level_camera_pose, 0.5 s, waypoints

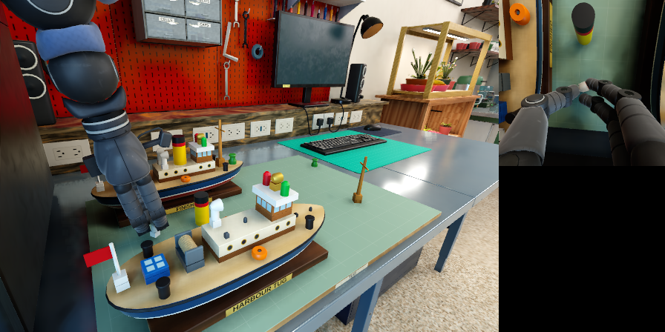R -182 267 391, 14 98 17, 55 7 -83, 3, tips 0 -15 176, 15 15 179, -15 6 176. Camera 1174, 1 36 93, 100 -3 0
R455567348514598517555507417003t500500500i500500500m500500500

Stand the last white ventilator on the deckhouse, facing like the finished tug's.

R469544325504598522591506459000t500506497i500490497
